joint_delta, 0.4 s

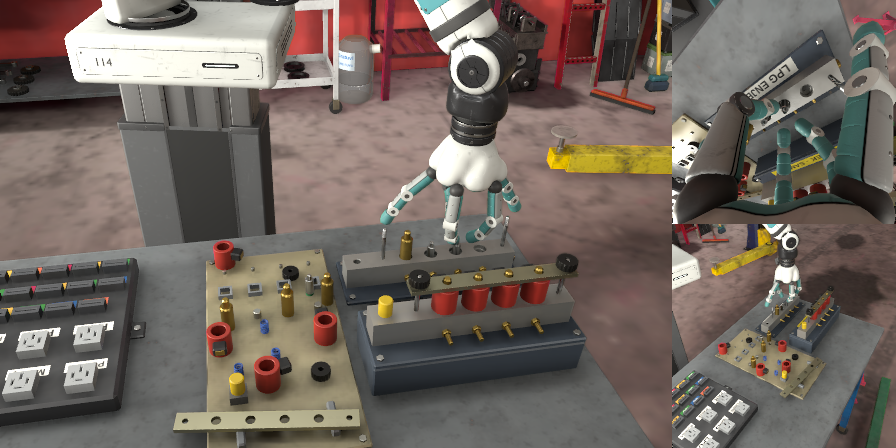R joints -63 46 95 0 39 49, 318 505 948, 0 0 -100, 97 24 0, 30, tips 0 -23 147, 102 -33 139, 13 18 147, -14 18 147, -101 -33 138. Torso joints 804. Camera 1068 368 1477, -81 -5 -58, -6 100 1

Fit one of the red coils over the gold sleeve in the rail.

R545396562507544601507t500496500i511496491m502503500r498503500l488496491
